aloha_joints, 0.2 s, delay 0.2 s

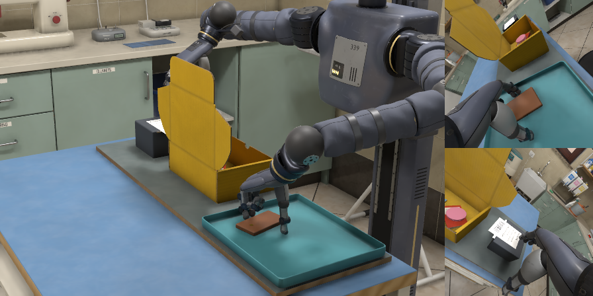R joints 75 68 -60 135 64 -89 63, 448 -242 1038, 0 0 -100, 100 0 0, 96, tips 15 -12 123, 21 106 124, 4 106 125, -13 107 122, -28 104 102. L joints 88 55 -100 74 128 -62 -71, 577 298 913, 0 0 -100, -21 98 0, 84, tips 15 3 125, 24 -96 126, 7 -96 126, -10 -40 66, -22 -40 59. Torso joints 677. Base. Camera 1355 1385 1562, -49 -80 -35, -85 52 1
[1.541, 0.957, -1.746, 1.293, 2.227, -1.090, -1.240, 0.87, 0.015, 0.003, 0.125, 0.024, -0.096, 0.126, 0.007, -0.096, 0.126, -0.010, -0.040, 0.066, -0.022, -0.040, 0.059, 1.305, 1.185, -1.052, 2.362, 1.110, -1.551, 1.096, 1.00, 0.015, -0.012, 0.123, 0.021, 0.106, 0.124, 0.004, 0.106, 0.125, -0.013, 0.107, 0.122, -0.028, 0.104, 0.102, 0.677, 0.000, 0.000, 0.000]

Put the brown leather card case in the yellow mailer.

[1.543, 0.953, -1.746, 1.295, 2.225, -1.088, -1.233, 0.79, 0.015, -0.004, 0.125, 0.024, -0.092, 0.126, 0.007, -0.092, 0.126, -0.010, -0.040, 0.065, -0.022, -0.040, 0.059, 1.305, 1.185, -1.052, 2.362, 1.110, -1.550, 1.096, 1.00, 0.015, -0.012, 0.123, 0.021, 0.106, 0.124, 0.004, 0.106, 0.125, -0.013, 0.107, 0.122, -0.028, 0.104, 0.102, 0.677, 0.000, 0.000, 0.000]
